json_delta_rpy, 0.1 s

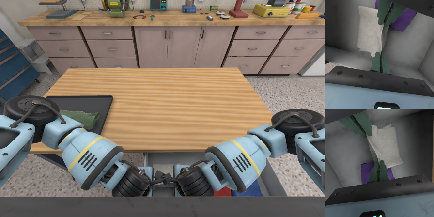R 276 -47 789, 22 17 -96, 98 -3 21, 3. L 267 41 787, 19 -19 -96, -98 -1 -19, 3. Base. Head 0 49. Camera 167 0 1361, 66 0 -75, 0 -100 0

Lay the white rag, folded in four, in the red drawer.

{"right": {"position": {"x": -7.1, "y": 0.8, "z": -5.2}, "rotation": {"roll": 0.0, "pitch": 1.0, "yaw": 0.4}, "grip": 0.00}, "left": {"position": {"x": -7.8, "y": -0.1, "z": -4.5}, "rotation": {"roll": 0.0, "pitch": 0.5, "yaw": 0.0}, "grip": 0.00}}
